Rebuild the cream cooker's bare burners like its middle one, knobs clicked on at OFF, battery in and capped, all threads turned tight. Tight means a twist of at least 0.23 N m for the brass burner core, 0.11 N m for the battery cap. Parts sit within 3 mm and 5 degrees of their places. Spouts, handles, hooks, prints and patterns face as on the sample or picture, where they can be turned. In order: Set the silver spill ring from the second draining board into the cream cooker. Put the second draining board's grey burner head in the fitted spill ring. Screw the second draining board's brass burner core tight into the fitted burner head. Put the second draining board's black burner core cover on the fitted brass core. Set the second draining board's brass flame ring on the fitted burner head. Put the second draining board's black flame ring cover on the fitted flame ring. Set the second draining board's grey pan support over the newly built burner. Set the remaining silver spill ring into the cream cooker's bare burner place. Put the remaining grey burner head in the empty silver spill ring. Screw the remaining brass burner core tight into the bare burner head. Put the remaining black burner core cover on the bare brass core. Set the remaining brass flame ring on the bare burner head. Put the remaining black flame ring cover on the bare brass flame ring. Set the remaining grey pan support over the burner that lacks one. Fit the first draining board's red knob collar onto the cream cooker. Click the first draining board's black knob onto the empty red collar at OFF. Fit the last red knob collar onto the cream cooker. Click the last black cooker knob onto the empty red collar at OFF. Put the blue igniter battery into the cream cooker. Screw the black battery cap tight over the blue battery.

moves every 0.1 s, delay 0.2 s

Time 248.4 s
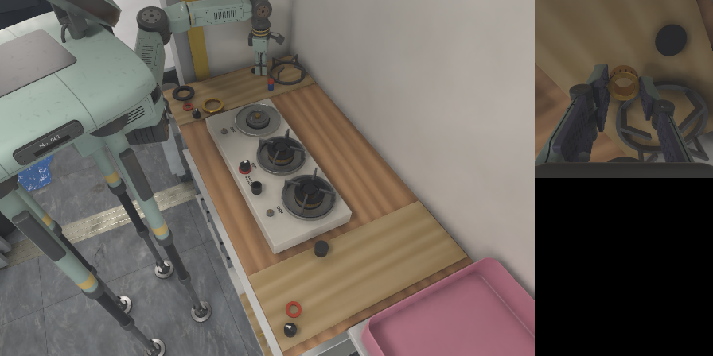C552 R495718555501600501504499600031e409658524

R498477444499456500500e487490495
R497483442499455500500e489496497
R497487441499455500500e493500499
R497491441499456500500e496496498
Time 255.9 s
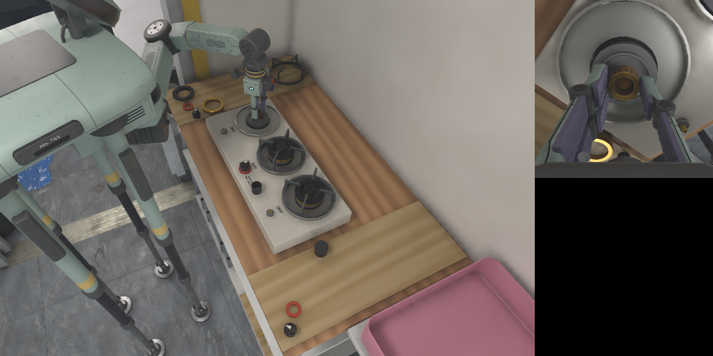C552 R492713486500600500464500407042e414673527

R500498500500479500500
R500499501500456500500
R500500501500443500500
R500500500500440500500
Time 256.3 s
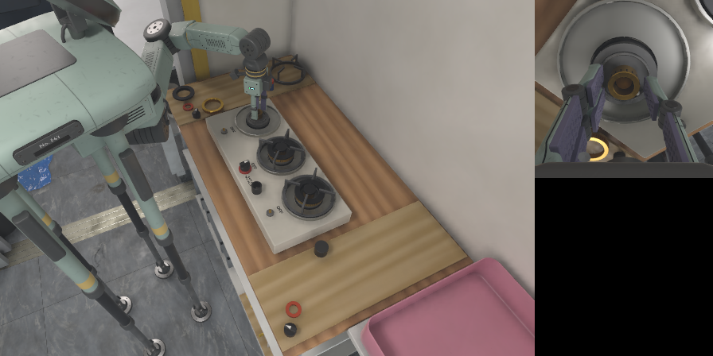C552 R492713486500600500495500400041e413669527

R500500500500439500500
R500500500500438500500
R500499500500438500500
R500499500500439500500
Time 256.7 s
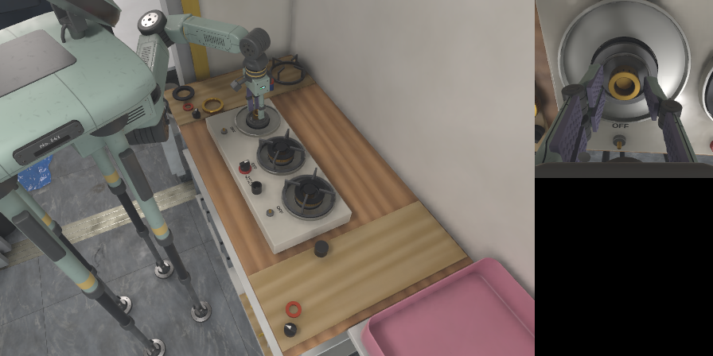C552 R492713486500600500567500426041e411661525

R500500500500438500500
R500500500500439500500e496490497
R500500500500439499500e498495498
R501500500500440499500e499501500
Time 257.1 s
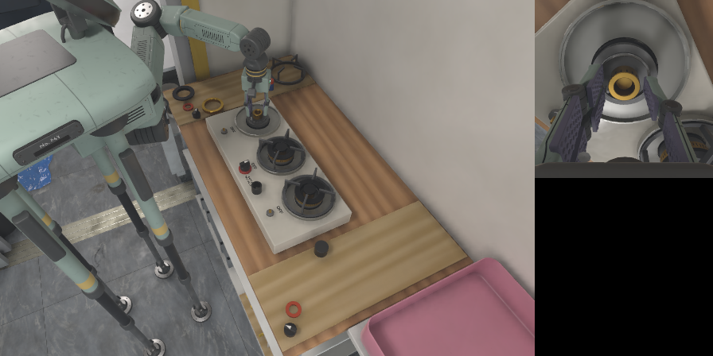C552 R492713486500600500600500507041e409652522

R500500500500439500500e501503501
R500500500500440500500e501501501
R500500500500439500500e500499500
R500500500500439500500e500498499
